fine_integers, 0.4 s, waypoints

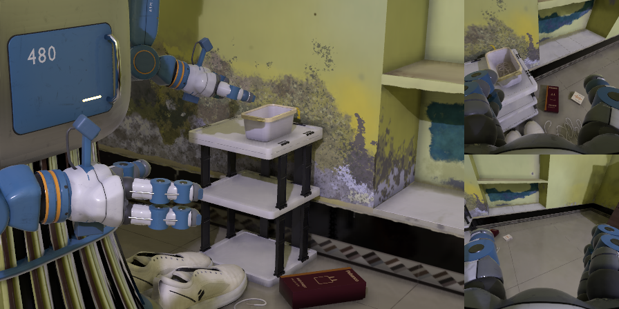R 379 -47 537, 43 90 -7, 90 -43 -1, 115, tips 0 -72 116, 15 70 117, -15 70 117. L 24 602 493, 47 81 -34, 87 -49 5, 105, tips 0 64 116, 15 -63 117, -15 -63 117. Camera 954 -709 844, -55 78 -29, 82 58 1
37946,-4749,53661,-15927,-9994,-14783,11460,0,-7162,11576,1525,7044,11744,-1525,7044,11744,2435,60196,49321,-18773,-11438,-13586,10460,0,6425,11620,1522,-6296,11741,-1518,-6296,11741

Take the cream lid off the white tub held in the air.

37948,-4764,53727,-15923,-9996,-14792,11460,0,-7162,11576,1525,7043,11744,-1525,7043,11744,-190,66649,45393,-15800,-15169,-9935,10461,0,6443,11614,1522,-6325,11734,-1518,-6325,11734
